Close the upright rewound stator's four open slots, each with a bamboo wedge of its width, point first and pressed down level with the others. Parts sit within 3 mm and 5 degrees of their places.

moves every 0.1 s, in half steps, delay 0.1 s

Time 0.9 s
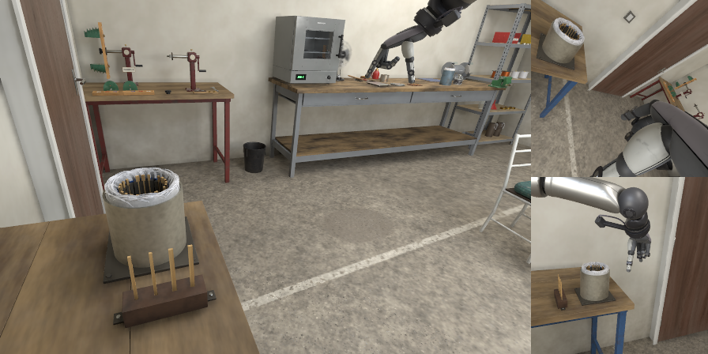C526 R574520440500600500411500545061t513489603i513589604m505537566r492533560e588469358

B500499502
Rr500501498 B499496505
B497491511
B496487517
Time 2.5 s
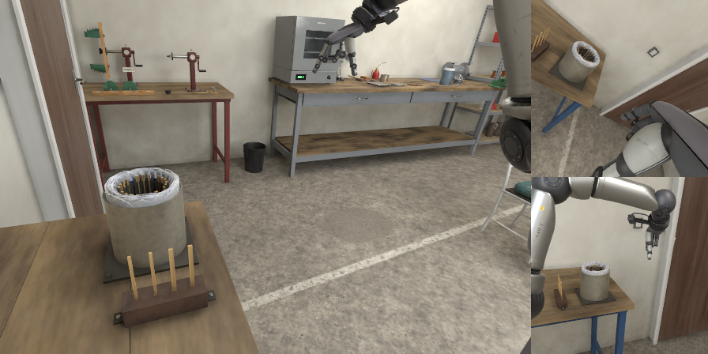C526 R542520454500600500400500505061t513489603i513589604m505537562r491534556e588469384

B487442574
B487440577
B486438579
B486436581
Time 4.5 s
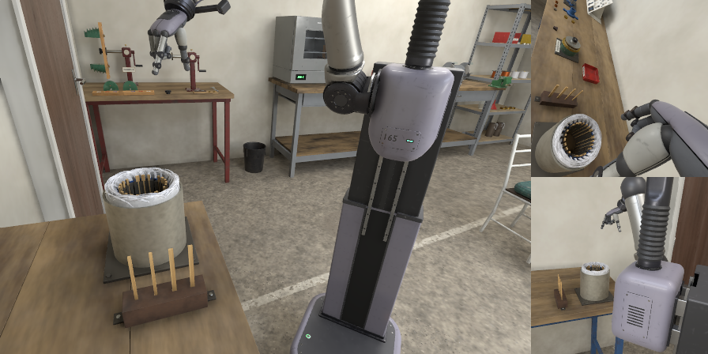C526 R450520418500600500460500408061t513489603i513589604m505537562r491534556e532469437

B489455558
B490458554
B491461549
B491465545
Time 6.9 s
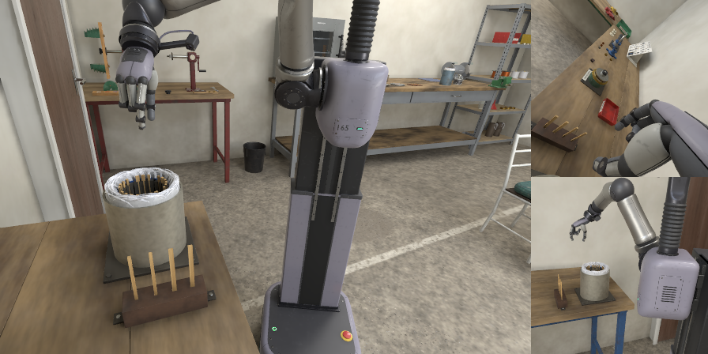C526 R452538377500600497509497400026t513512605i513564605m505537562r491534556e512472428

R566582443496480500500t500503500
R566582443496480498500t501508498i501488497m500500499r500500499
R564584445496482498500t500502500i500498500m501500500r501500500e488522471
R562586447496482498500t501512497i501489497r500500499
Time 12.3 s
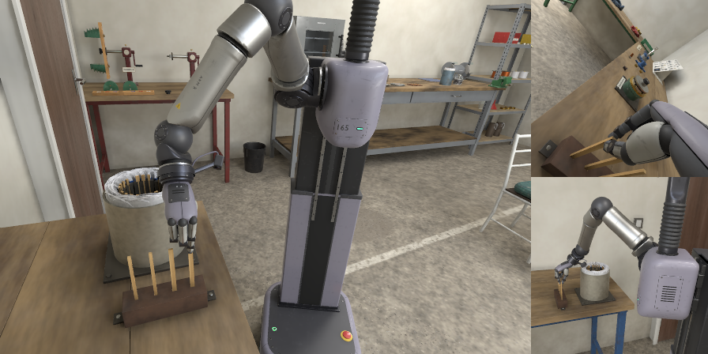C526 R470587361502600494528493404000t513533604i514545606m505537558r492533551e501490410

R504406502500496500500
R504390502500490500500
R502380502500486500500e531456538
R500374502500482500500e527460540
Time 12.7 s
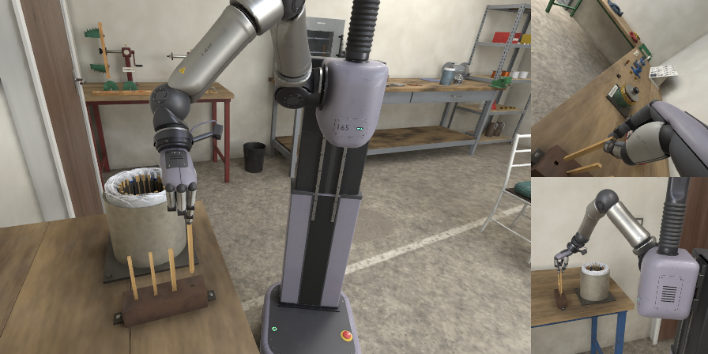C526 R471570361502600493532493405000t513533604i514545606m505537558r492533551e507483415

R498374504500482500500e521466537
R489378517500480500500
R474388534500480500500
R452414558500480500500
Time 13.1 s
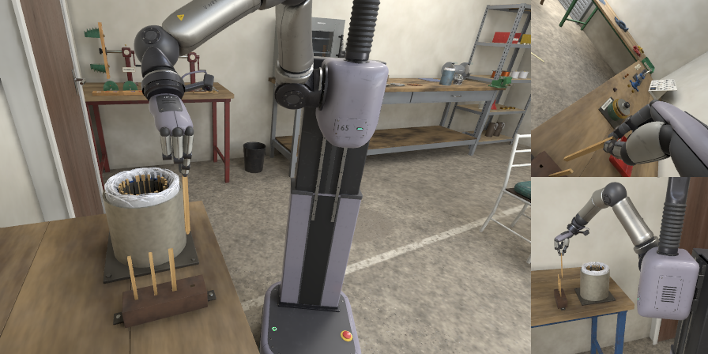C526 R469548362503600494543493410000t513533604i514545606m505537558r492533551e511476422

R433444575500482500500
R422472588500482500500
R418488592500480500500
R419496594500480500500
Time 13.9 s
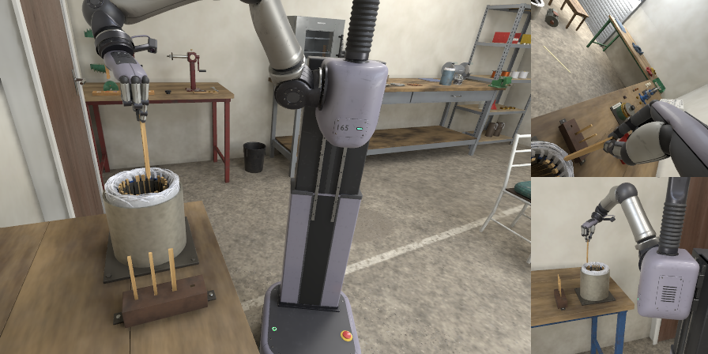C526 R442538392505600494563492422000t513533604i514545606m505537558r492533551e491475434

R420504590502482500500e424538532
R437520571502486502500
R459532549
R482528523500496500500
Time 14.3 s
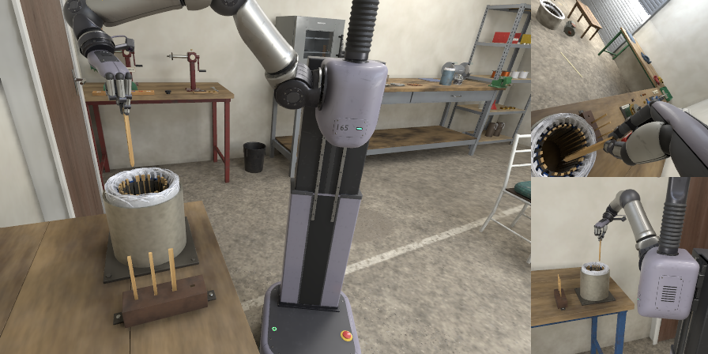C526 R428540407505600495570492429000t513533604i514545606m505537558r492533551e478482439

R497514508500498500500
hold
hold
hold
hold
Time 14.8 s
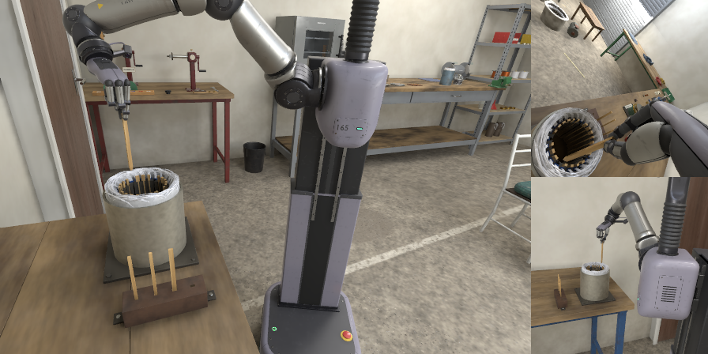C526 R426543409505600495571492430000t513533604i514545606m505537558r492533551e475484439

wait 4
R500508498498500498500
R498520498
R498528500498502498500
R500528500498502498500
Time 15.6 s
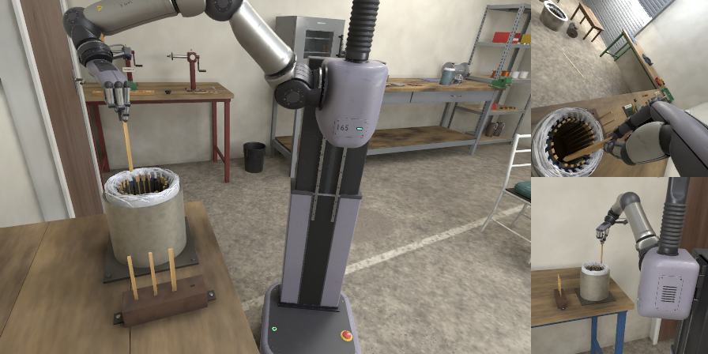C526 R426546409506600494571491430000t513533604i514545606m505537558r492533551e474485439

R502522500
R502516500
hold
hold
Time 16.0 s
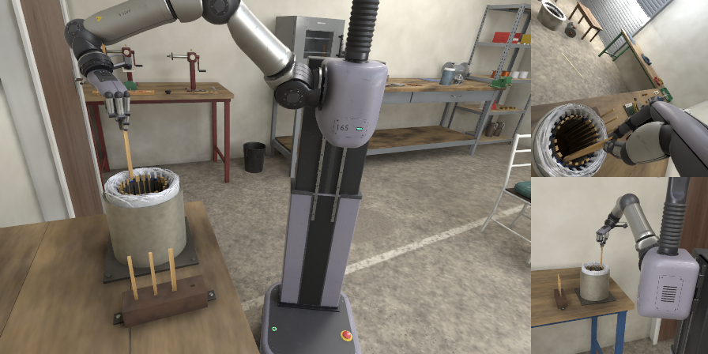C526 R426549409507599493571490430000t513533604i514545606m505537558r492533551e473486439

hold
hold
R504500502
R504502502
R502504502
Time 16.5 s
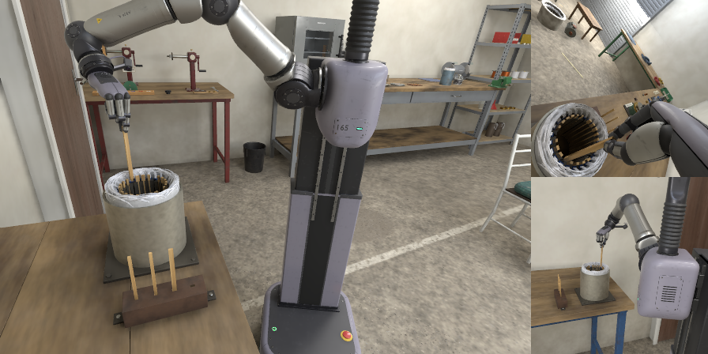C526 R426550409507599493571490430000t513533604i514545606m505537558r492533551e473486439

R502508500
R502514500
R502518500
R502526500
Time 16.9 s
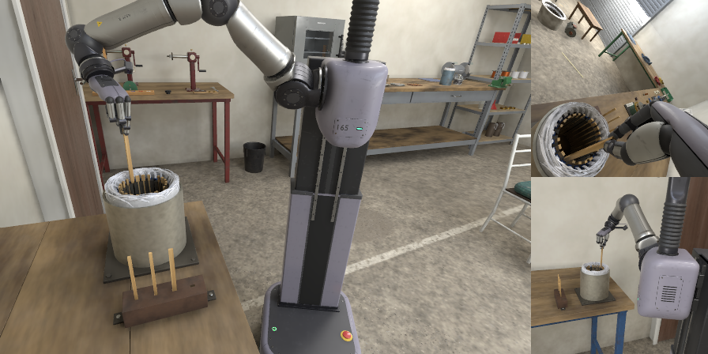C526 R426552409507599493571490430000t513533604i514545606m505537558r492533551e473487439

R502534500
R504542500
R504544500e486516501
R502542500e486516503
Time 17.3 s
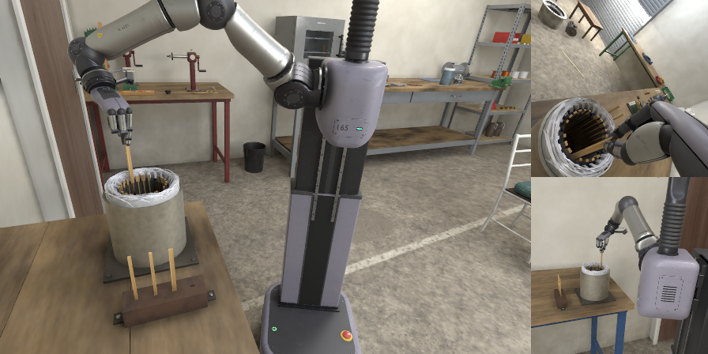C526 R426559409507599493571490430000t513533604i514545606m505537558r492533551e471489438

R502536500
R502528502
R502518500
R502510500
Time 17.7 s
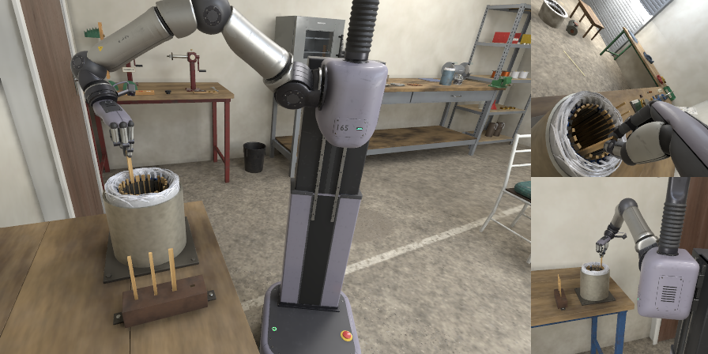C526 R426565409507599493571490430000t513533604i514545606m505537558r492533551e469491438

R502506500
hold
hold
hold
Rt501505498i501495498r500499499
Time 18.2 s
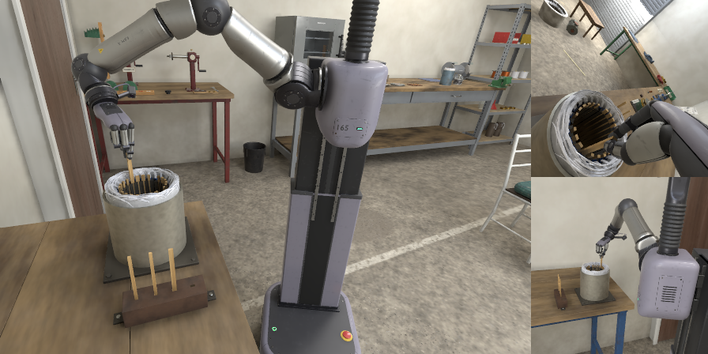C526 R426566409507599493571490430000t513533604i514545606m505537558r492533551e469492438

Rt500502500i500498500r500500499
Rt500499500i500501500r500500501
Rt500498500i500502500r500500501
Rt500496500i500503500
Rt500496500i499504500
Rt500495500i499506500m500500502r500501502
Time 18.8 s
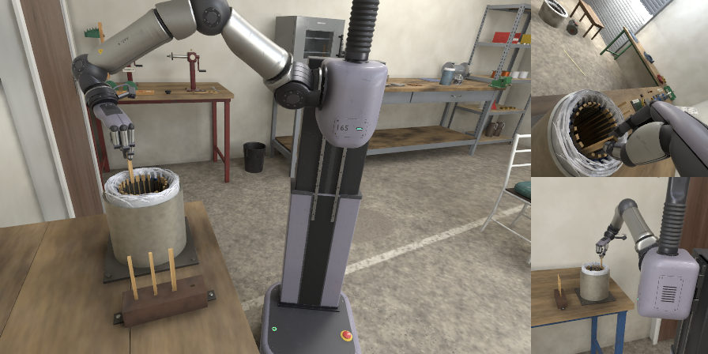C526 R426566409507599493571490430000t512531604i514547606m505537558r492532551e469492438

Ri499504499r500501503
Rr500501504
Rm500500502
R502496500
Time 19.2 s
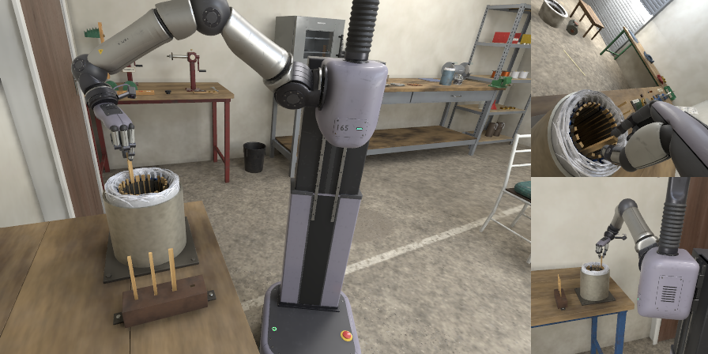C526 R426566409507599493571490430006t512526605i513552605m505537560r492533554e469492438

R504480500504500504500m500500502
R506464498509500507500
R513460491511500511500
R519470487511500511500
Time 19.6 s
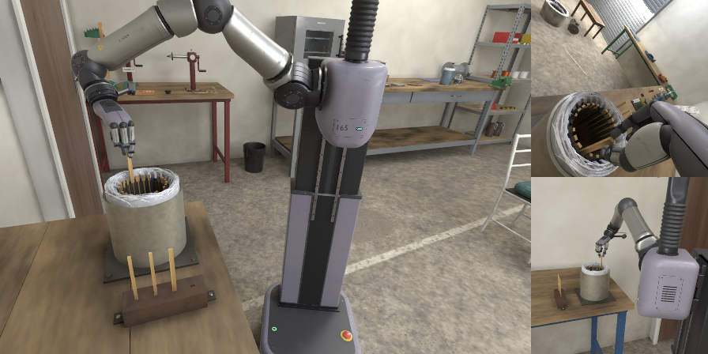C526 R426563409505600495571493430006t512526604i513553605m506537562r492533555e471490437

R517488487
R511504491504500504500
R506516496
R504524500
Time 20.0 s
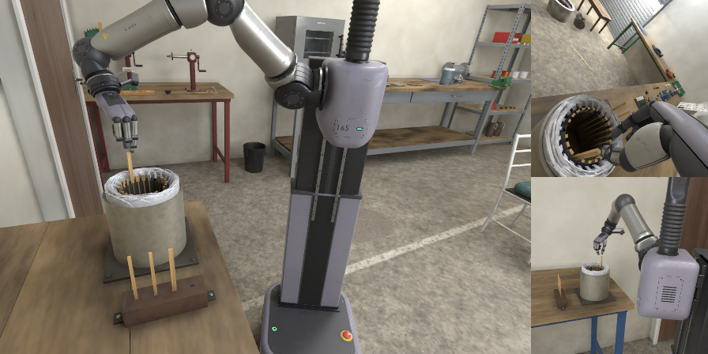C526 R428560407500600500571500430006t512526604i513553605m506537562r492533555e476487434

R502536500
R502548500
R502564500e476526500
R500572498
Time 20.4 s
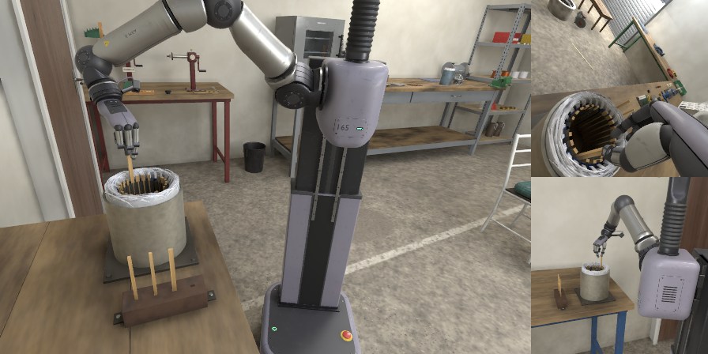C526 R429565407499600500571501430006t512527604i513553605m506537562r492533555e475489433

R500568498t502499501
R502560500
R502546500
R502536500t502498501
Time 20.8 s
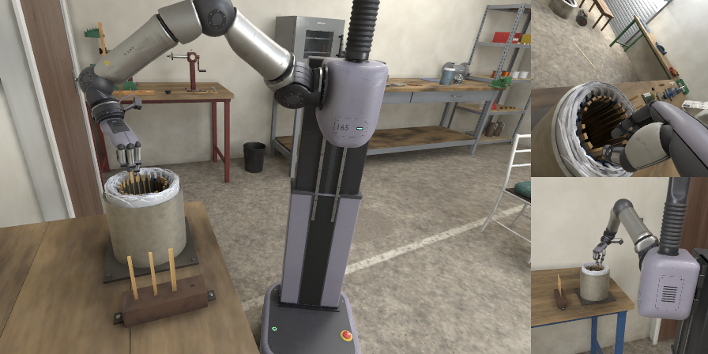C526 R428575407499600500571501430005t512527604i513553605m506537562r492533555e471493432

R502524500
hold
R502516500t502498501
hold
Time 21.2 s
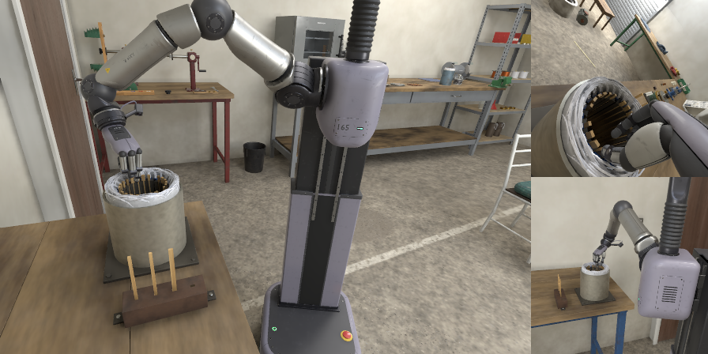C526 R428578407499600500571501430006t512527604i513553605m506537562r492533555e470494432

Rt503498501
R502512500t503494501i500503500
R502490500t503493501
R504466496t503492501i500503500
R510444475498508498500
R520434450496516498500t500497500e532466496
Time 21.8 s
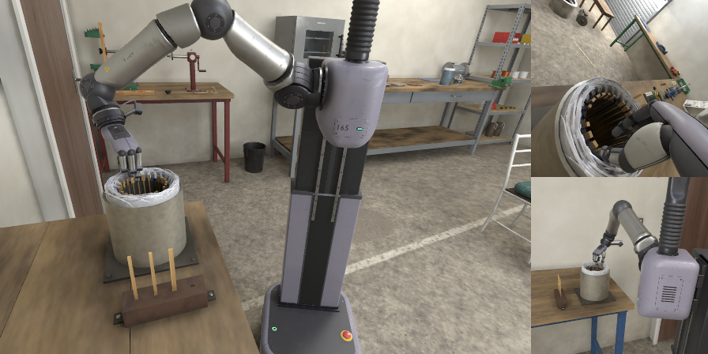C526 R428576406500600501571501430011t514522605i513555605m506537562r492533555e471493432

R532452421496524498500t499502499e535474485
R537476399496526498500t498503499e532486474
R538496389498528498500e531498464
R540500385496528498500
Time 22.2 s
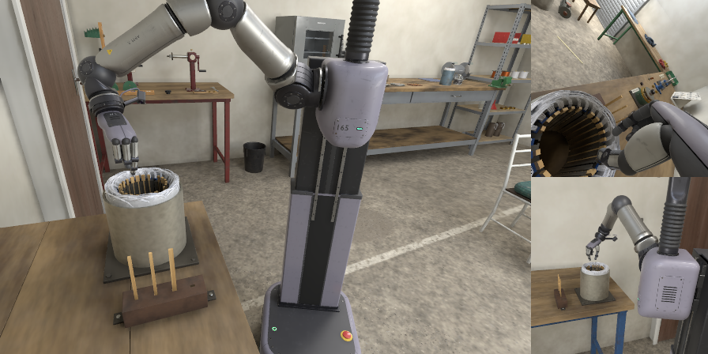C526 R434568392501600498560498420013t513521604i513556605m506537562r492533555e479488427

R540500385496528498500
R542498387496528498500
R542502387496528498500
R540512391496528498500
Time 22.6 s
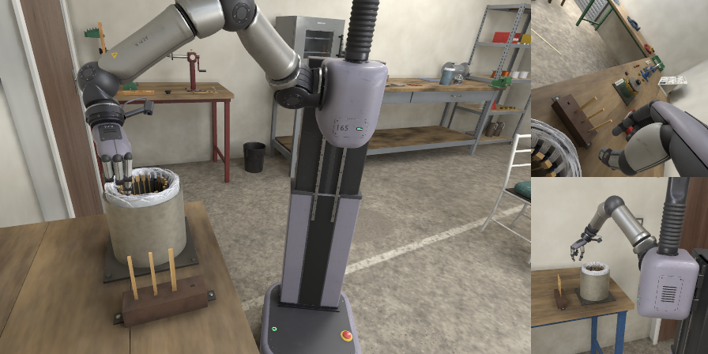C526 R440568371502600497545496411012t513522604i513556605m506537562r492533555e486490419

R535536401496526498500
R528558420496524498500e508538465
R520568448496516498500e494538476
R510562475
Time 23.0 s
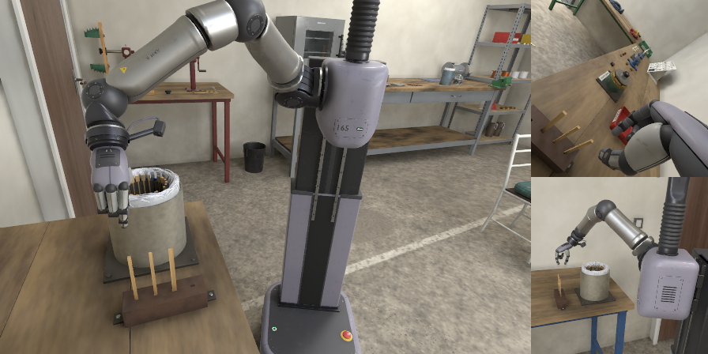C526 R446573355502600495532494405012t513522604i513556605m506537562r492533555e488494413

R506540494498504500500
R504518500
hold
hold
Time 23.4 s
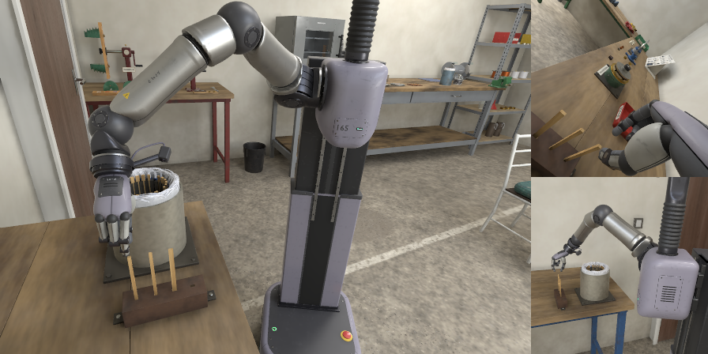C526 R447582351502600493528493404012t513522604i513556605m506537562r492533555e487499411

hold
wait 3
R500496504
hold
hold
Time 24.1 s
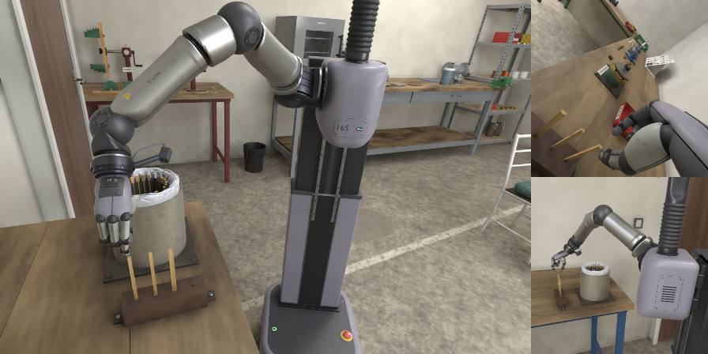C526 R447582351502600493528493404012t513522604i513556605m506537562r492533555e487499411

R502498502
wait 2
R502522500t500504500i500496500
R502542500500498502500
R500544500i500496500
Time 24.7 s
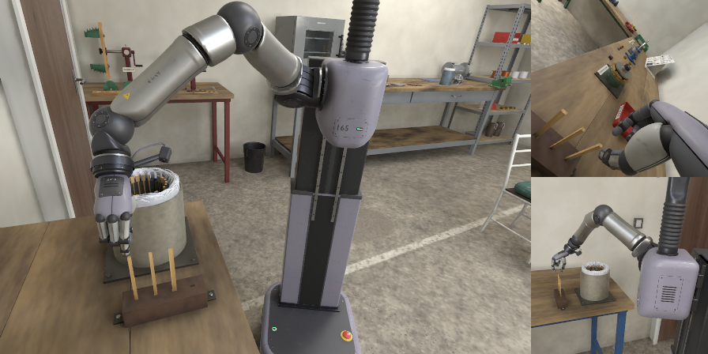C526 R447583352502600493528493404011t513523604i513555605m506537562r492533555e487499411

R500528500t499503500i500496500
R502512500t499503500i500496500
Rt500503500i501496500
Rt500504500i500495500
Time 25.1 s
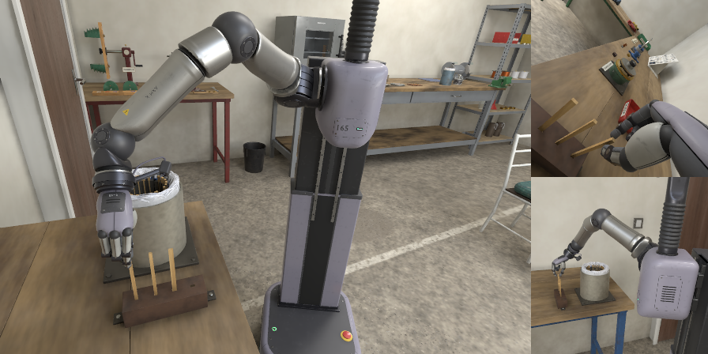C526 R446589351502600494529493404004t512527604i513550605m506537562r492533555e485503410

Rt500504500i500496500
Rt500504500i500495500
Rt500504500i501496499
Rt500501500i500498499
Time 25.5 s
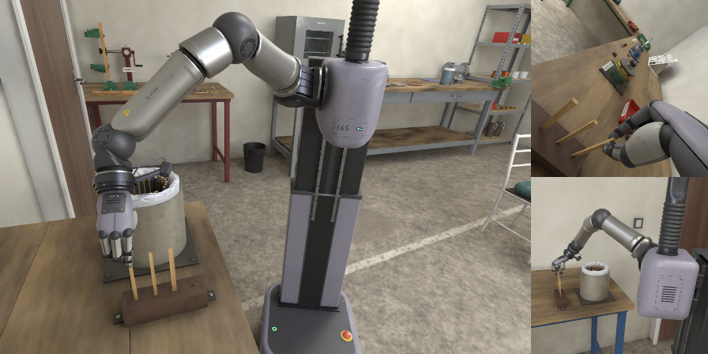C526 R447589351501600494529493404000t512531604i514546606m506537562r492533555e485503410

Rt501503499i501496499r500500498
hold
Ri501496499
Rr500500499
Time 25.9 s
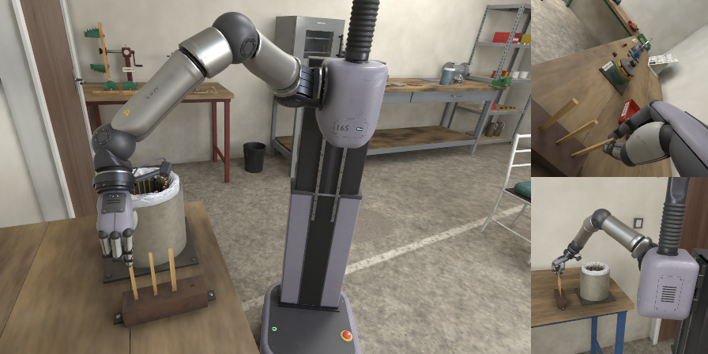C526 R447589351501600494529493404000t513531604i514545606m506537562r492533554e485503410

Rt500503499r500500499
hold
hold
hold
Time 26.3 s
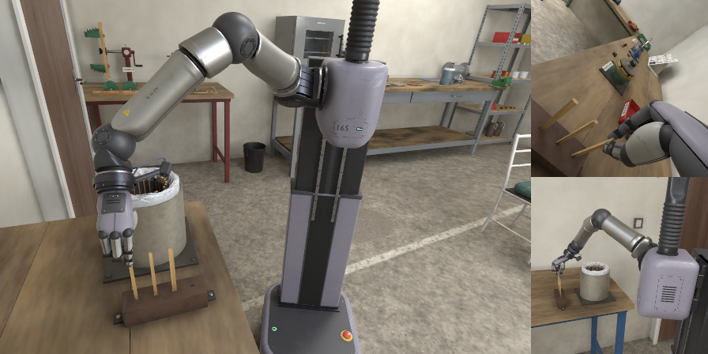C526 R447589351501600494529493404000t513531604i514544606m506537562r492533552e485503410

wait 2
R502476502
R502450502
R502422502500502500500
R502406502500504500500
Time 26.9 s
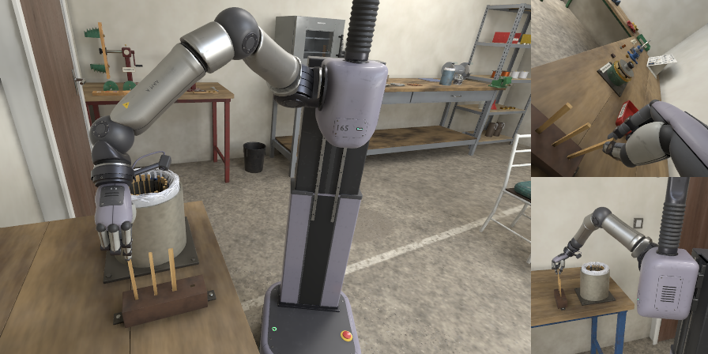C526 R446584351501600494529493404000t513531604i514544606m506537562r492533552e486501410

R502392502500510500500e530444522
R502382502500516500500
R502376502500520500500
R502374506500520500500
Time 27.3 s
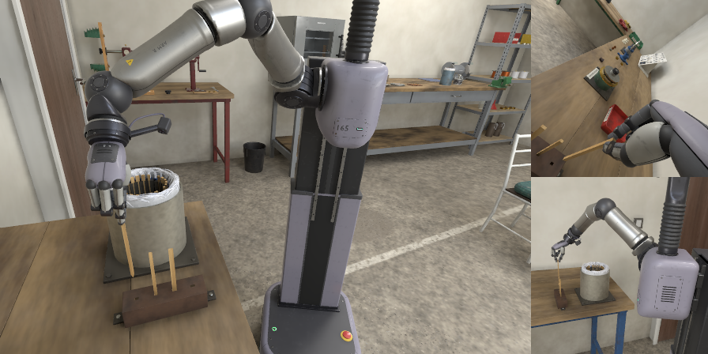C526 R446565351501600493522493403000t513531604i514544606m506537562r492533552e492492414

R499378520500520500500
R497386538500520500500
R491412569500520500500
R489438595500520500500e528446554
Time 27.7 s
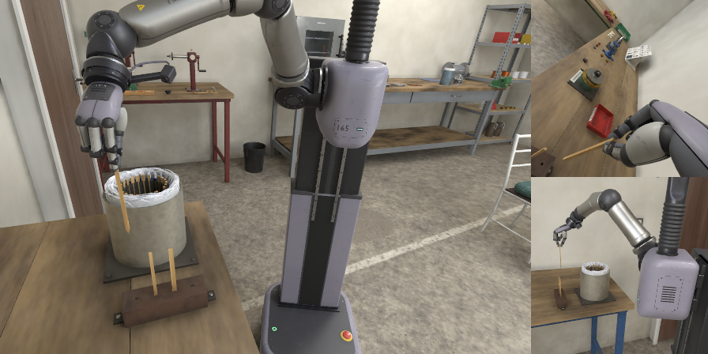C526 R446544355500600493509493401000t513531604i514544606m506537562r492533552e500482418

R486466613500520498500
R485484621502520498500
R485496623502520500500
R485500621502520500500e522478528
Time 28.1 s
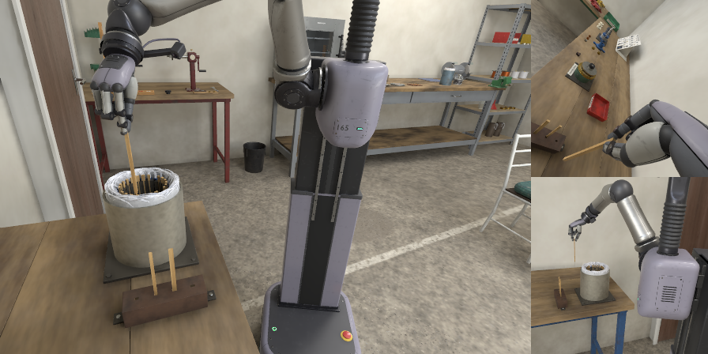C526 R443538375500600493497493400000t513531604i514544606m506537562r492533552e505473428

R485500621502520500500e525490508
R485500621502520500500e522498494
R485500621502520500500e512500497
R484506615500518500500e500502498
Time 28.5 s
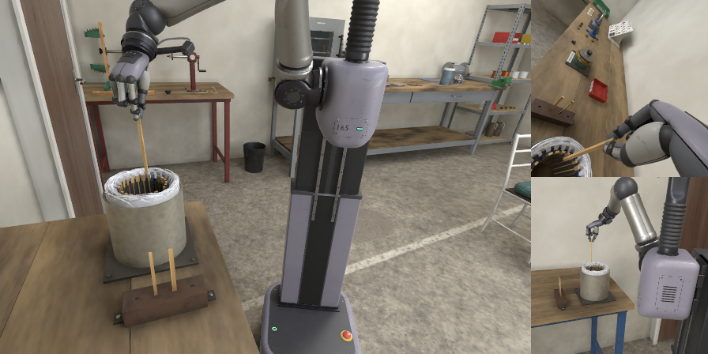C526 R439539398499600494484494401000t513531604i514544606m506537562r492533552e509470432

R489520593500514500500e489508491
R492532563502510500500e483510489
R498528530e485506493
R501514510e492502497
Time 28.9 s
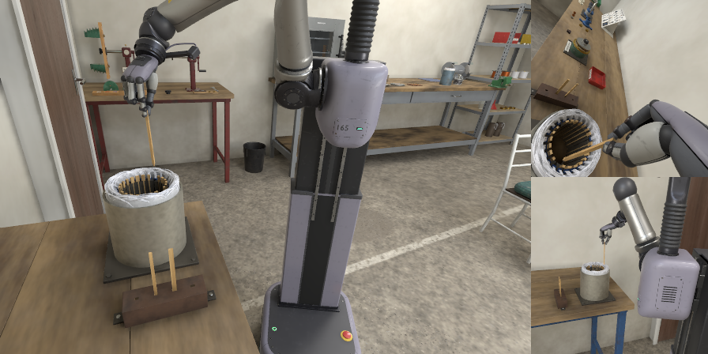C526 R437543413499600494476494403000t513531604i514544606m506537562r492533552e508471431

hold
hold
hold
hold
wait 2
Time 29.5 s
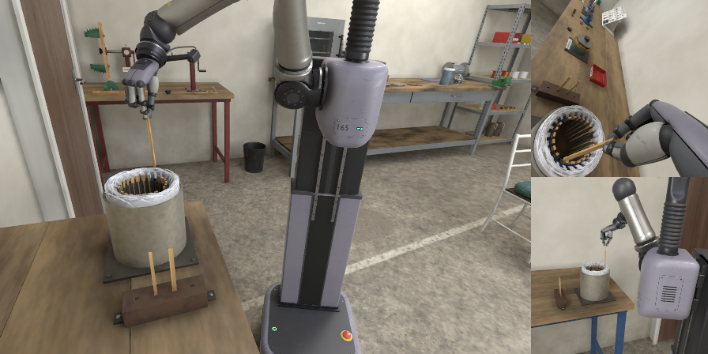C526 R437544414499600495476495403000t513531604i514544606m506537562r492533552e507471430

R502498498
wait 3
R504508500496502502500
R504518500494504504500
R504526500494506504500
R504526500
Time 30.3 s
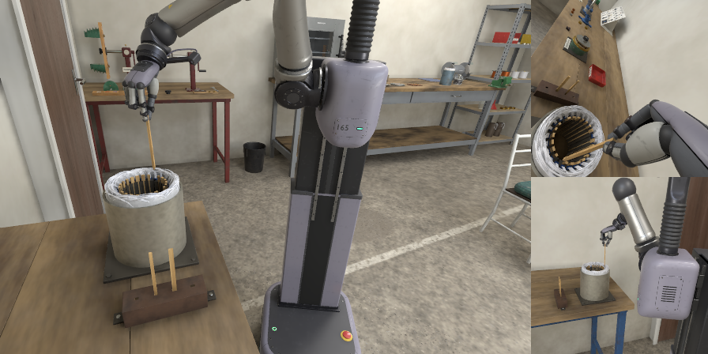C526 R437545413498600493475493404000t513531604i514544606m506537562r492533552e507471430

R504522500
R502516500
R502510500
hold
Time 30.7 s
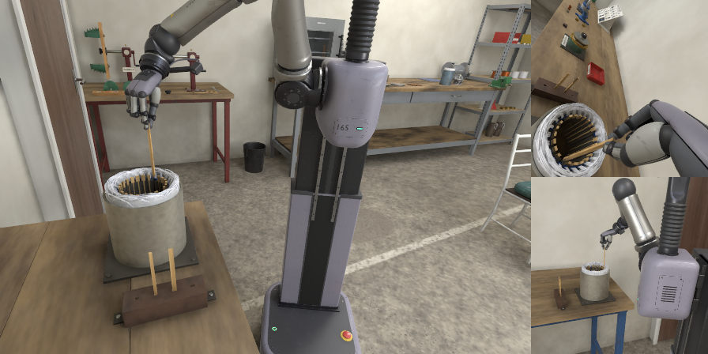C526 R437549413497600492473491404000t513531604i514544606m506537562r492533552e506472430

hold
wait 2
R502500500
R502502500
R502506500
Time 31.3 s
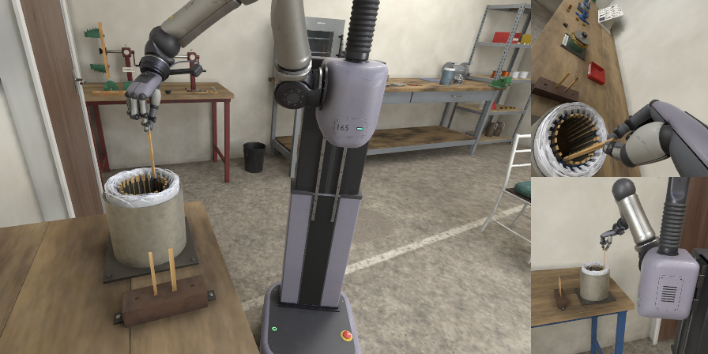C526 R437550413497600492473491404000t513531604i514544606m506537562r492533552e505472430

R502510500
R502516500
R502524500
R502534500
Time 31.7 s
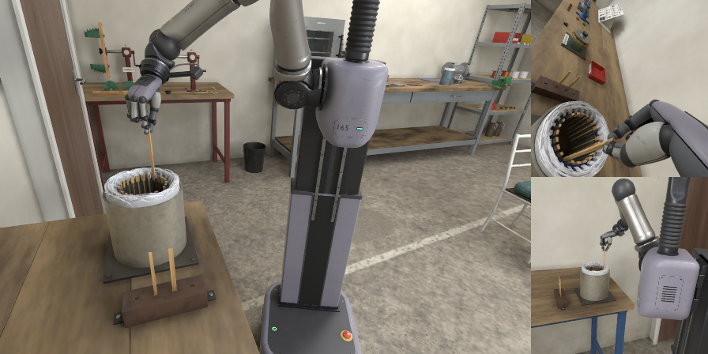C526 R437553413497600492473491404000t513531604i514544606m506537562r492533552e504472430

R502542500
R502546500
R504546500
R504544502
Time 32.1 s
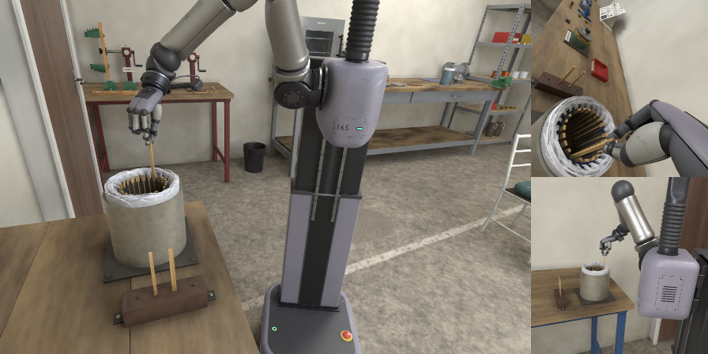C526 R437559413497600492473491404000t513531604i514544606m506537562r492533552e500474429

R502534502
R502522500
hold
hold
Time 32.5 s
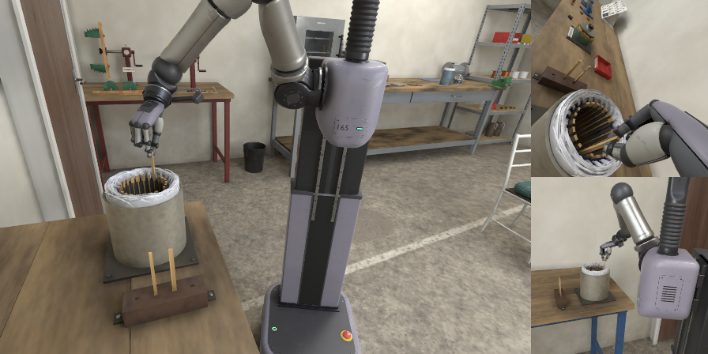C526 R437566413497600492473491404000t512531604i514544606m506537562r492533552e496476429

hold
Rt500502499i500498499r500499499
Rt500501500i500499500r500500499
Rt500499500i500501500r500500501
Rt500498500i500502500r500500501
Rt500496500i500503499
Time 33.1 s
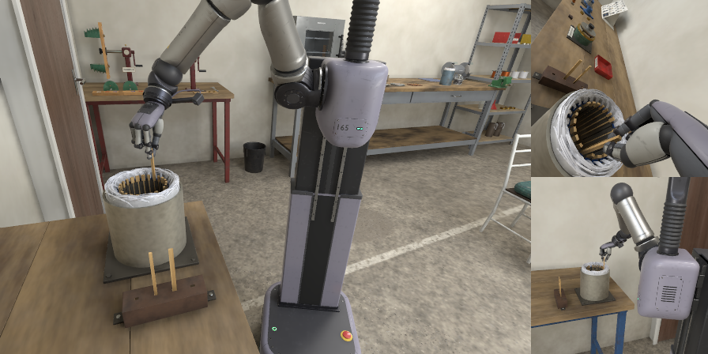C526 R437566413497600492473491404000t512531604i514546606m506537562r492533552e496476429

Rt500496500i499506500
Rt501495500i499508499r500501501
Rt501498500r500501502
hold
